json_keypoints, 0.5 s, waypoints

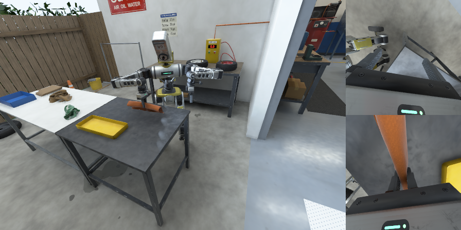R 402 -220 122, 6 -3 -100, 85 -52 7, 17. L 348 188 121, 0 0 -100, 99 -17 0, 110. Base. Camera 1498 -20 701, -84 2 -54, 7 99 -7
{"right": {"points": [395.1, -216.8, 241.3, 386.5, -210.5, 120.3, 417.9, -229.8, 122.7]}, "left": {"points": [347.9, 188.5, 241.5, 412.2, 177.6, 121.6, 284.0, 199.2, 121.4]}, "base": [0.0, 0.0, 0.000]}

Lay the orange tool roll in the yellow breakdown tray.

{"right": {"points": [445.0, -390.2, 250.7, 454.0, -395.0, 130.3, 478.6, -409.1, 136.2]}, "left": {"points": [347.7, 188.5, 242.2, 412.4, 177.7, 122.5, 284.2, 199.3, 121.8]}, "base": [-0.1, 0.0, 0.000]}
